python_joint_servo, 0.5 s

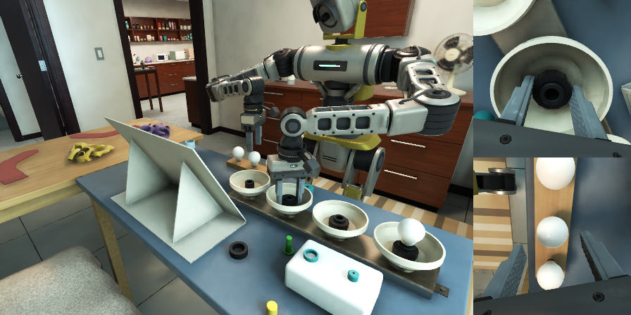R joints 60 47 -69 129 -106 102 -30, 325 -154 110, -1 0 -100, 96 29 -1, 65. L joints 75 26 -86 84 -103 86 108, 487 103 68, 0 0 -100, 77 -64 0, 42. Torso joints 415. Base. Camera 999 423 450, -65 -65 -40, -69 72 -4
right.servo_j([1.053, 0.813, -1.200, 2.247, -1.850, 1.772, -0.527])
right.gripper.move(0.065)
left.servo_j([1.313, 0.457, -1.496, 1.463, -1.793, 1.505, 1.883])
left.gripper.move(0.042)
torso.move(0.415)
base.move(0.000, 0.000, 0.000)

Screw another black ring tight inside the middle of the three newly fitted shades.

right.servo_j([1.054, 0.813, -1.200, 2.248, -1.850, 1.773, -0.526])
left.servo_j([1.350, 0.459, -1.553, 1.467, -1.758, 1.473, 0.789])
left.gripper.move(0.036)
